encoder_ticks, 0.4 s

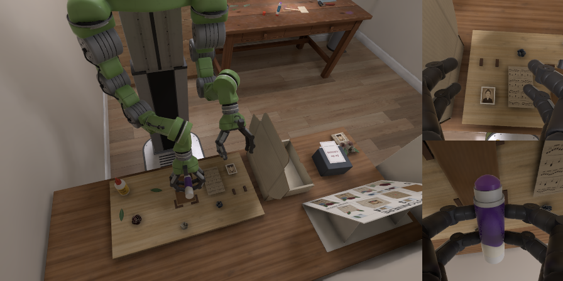R joints -30 -3 48 79 123 126 79, 545 7 88, 43 0 -90, 13 99 7, 24, tips 18 -22 129, 18 18 129, -18 19 129, -18 -21 130. L joints -1 -36 71 105 136 121 -130, 500 200 204, 67 2 -75, 3 -100 0, 86, tips 18 51 146, 18 -51 147, -18 -51 147, -18 51 147. Torso joints 668. Base. Camera 879 -50 899, -53 20 -82, 28 96 6
1709,2018,2591,2948,3443,3487,2943,24,18,-22,129,18,18,129,-18,19,129,-18,-21,130,2039,1636,2860,3241,3601,3429,570,86,18,51,146,18,-51,147,-18,-51,147,-18,51,147,668,0,0,2048

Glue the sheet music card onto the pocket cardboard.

1646,1908,2410,3158,3492,2953,3220,9,18,-16,126,18,6,124,-18,6,123,-18,-5,123,2039,1637,2859,3240,3601,3429,571,86,18,51,146,18,-51,147,-18,-51,147,-18,51,147,668,0,0,2048
